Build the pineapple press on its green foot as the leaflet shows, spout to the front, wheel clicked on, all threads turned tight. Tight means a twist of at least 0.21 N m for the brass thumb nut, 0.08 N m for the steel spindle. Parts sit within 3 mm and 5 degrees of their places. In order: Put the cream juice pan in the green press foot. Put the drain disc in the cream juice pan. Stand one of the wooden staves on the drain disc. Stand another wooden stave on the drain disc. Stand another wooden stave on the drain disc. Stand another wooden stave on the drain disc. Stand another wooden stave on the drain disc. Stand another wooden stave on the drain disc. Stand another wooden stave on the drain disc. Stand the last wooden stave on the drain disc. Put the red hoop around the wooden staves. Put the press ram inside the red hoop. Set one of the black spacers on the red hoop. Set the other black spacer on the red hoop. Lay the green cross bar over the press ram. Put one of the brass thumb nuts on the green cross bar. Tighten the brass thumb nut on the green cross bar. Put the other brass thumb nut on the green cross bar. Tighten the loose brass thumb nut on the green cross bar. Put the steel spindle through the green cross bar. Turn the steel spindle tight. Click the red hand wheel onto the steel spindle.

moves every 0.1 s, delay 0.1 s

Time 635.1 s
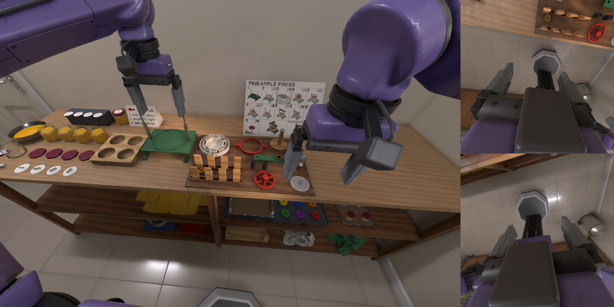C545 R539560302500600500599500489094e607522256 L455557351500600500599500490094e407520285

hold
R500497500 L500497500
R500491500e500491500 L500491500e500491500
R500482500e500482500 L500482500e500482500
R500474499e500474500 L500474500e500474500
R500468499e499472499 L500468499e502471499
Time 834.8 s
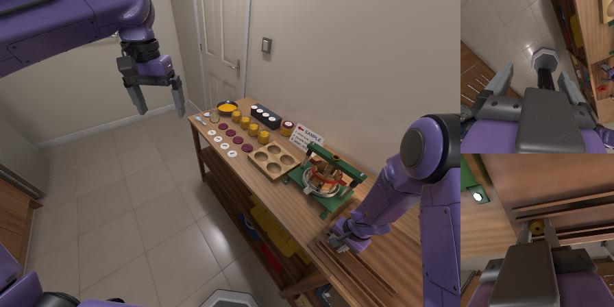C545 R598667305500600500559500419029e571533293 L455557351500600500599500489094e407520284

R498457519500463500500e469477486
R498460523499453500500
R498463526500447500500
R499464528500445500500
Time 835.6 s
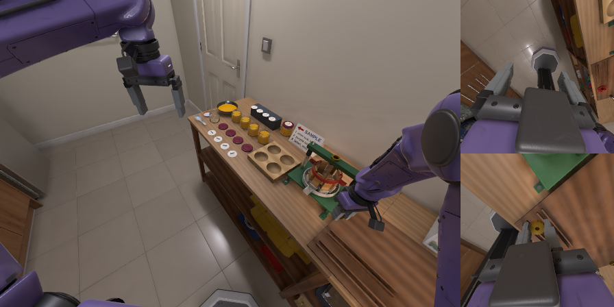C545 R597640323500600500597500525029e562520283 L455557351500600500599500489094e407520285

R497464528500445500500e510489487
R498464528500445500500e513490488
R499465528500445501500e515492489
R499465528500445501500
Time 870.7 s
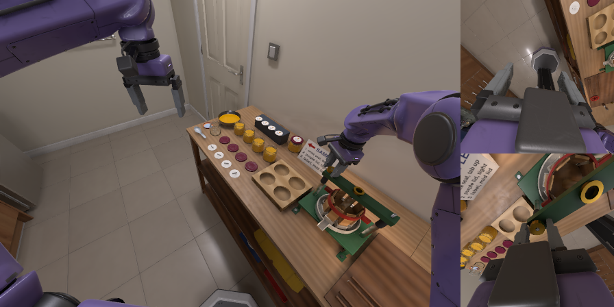C545 R594620354500600500511500401041e564524287 L455557351500600500599500489094e407520285

hold
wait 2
R501491499
R501482498500501500504
R504474493500502500500
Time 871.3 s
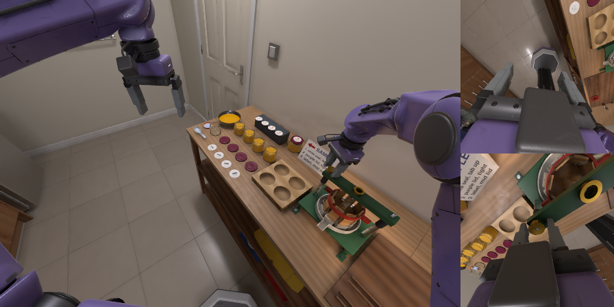C545 R594619353500600500510500401041e564524286 L455557351500600500599500489094e407520284

R508474486500503500500
R517480472500506500500
R526488459500509500500
R534495445500513500500
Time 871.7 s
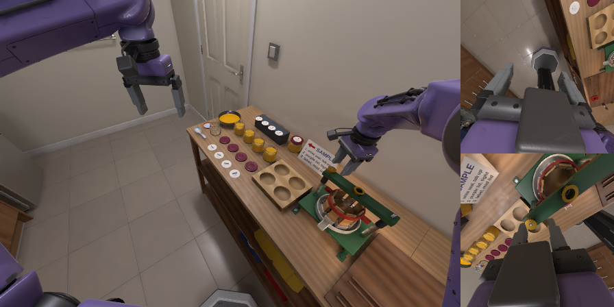C545 R598611348500600500505500400045e564519281 L455557351500600500599500489094e408520284

R539498437500516500500
R541499433499518500500
R541500432499519500500
R541501432499520500500
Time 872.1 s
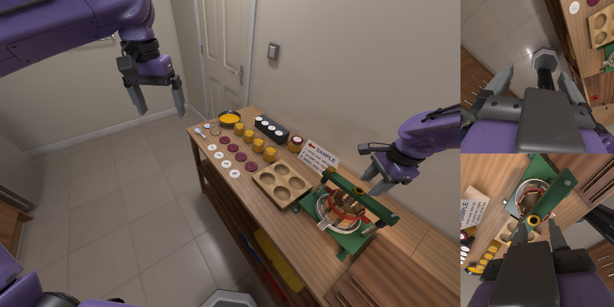C545 R611610326500600501486501401045e566511271 L455557351500600500599500489094e407520285

R541502432499520500500
R541505432499519500500e510493482
R541510432499519499500e508498493
R541516433499519499500e510502502
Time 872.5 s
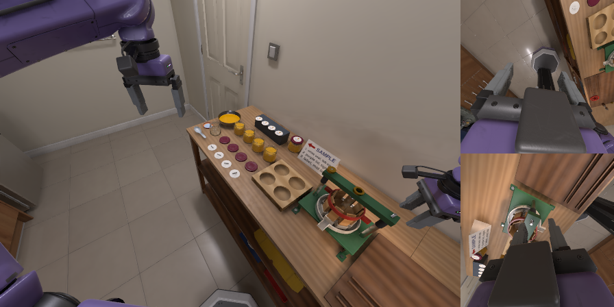C545 R625611303499600501464500407045e570507262 L455557351500600500599500489094e407520285

R541520435499519499500e516506508
R541524436499518499500e526508505
R541526436500518499500e535509500
R541527435500518499500e542511494
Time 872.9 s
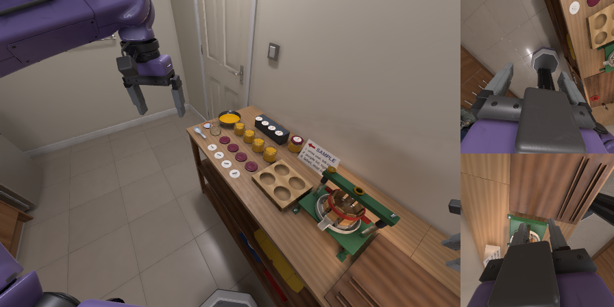C545 R639618280500600500444500417045e576508262 L455557351500600500599500489094e407520284

R540527435499518499500e546513490
R540528435499518499500e547516487
R540528436499519499500e548520486
R540528436499519499500e547525490
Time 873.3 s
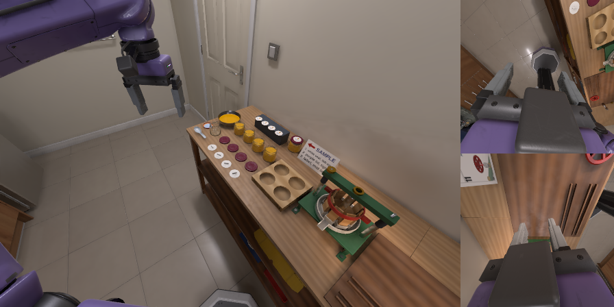C545 R654629255499600501425500434045e595514258 L455557351500600500599500489094e407520285

R541527436499518499500e547528488
R541527435499518499500e546531484
R541527435499518499500e545536483
R541528434499519499500e543540481
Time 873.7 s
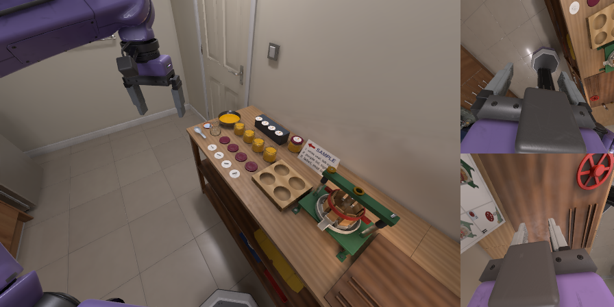C545 R668638233499600501412500452045e612524252 L455557351500600500599500489094e407520284

R541527435499518499500e541544478
R541527436500518499500e538549476
R540527435500518499500e534552472
R540527435499518499500
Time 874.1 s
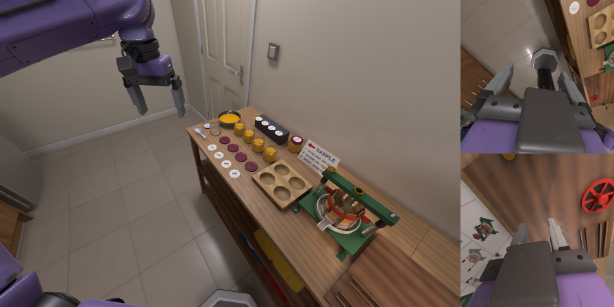C545 R681648211499600501404499472045e625541244 L455557351500600500599500489094e407520285

R540528437499518499500e526561464
R535530444499515499500e520563464
R529531454499512499500
R519528471500507498500
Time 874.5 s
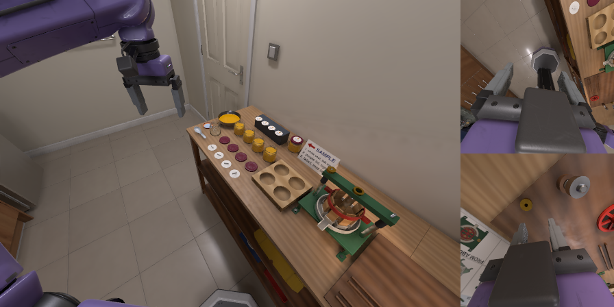C545 R692657193499600500401499489045e632557235 L455557351500600500599500489094e407520285

R511522485
R505513494
R502505498499500499500
hold
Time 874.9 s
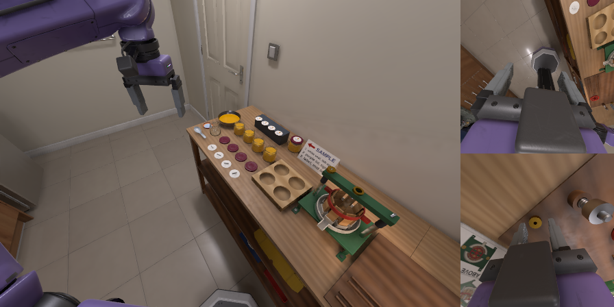C545 R696665187500600501400500494045e634569227 L455557351500600500599500489094e407520285

hold
hold
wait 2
R503507502
R504514503
